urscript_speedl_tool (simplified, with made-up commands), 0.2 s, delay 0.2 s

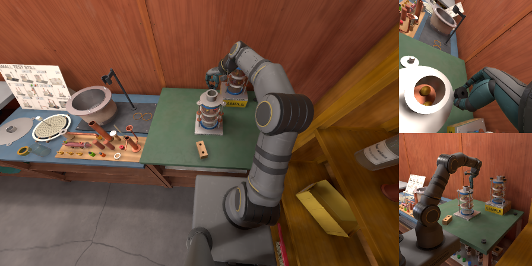R 61 438 562, 0 100 0, -75 0 66, 15, tips 13 20 104, 12 57 105, 6 37 56. Base. Camera 666, 0 84 54, 100 0 0

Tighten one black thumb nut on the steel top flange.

speedl(in_tool([0.001, -0.001, 0.000, -0.03, -0.02, 0.86]), a=5)
rq_move(253)
set_thumb([0.000, 0.000, 0.000])
set_index([0.000, 0.000, 0.000])
set_middle([0.000, 0.000, -0.007])
set_base([0.000, 0.000, 0.00])
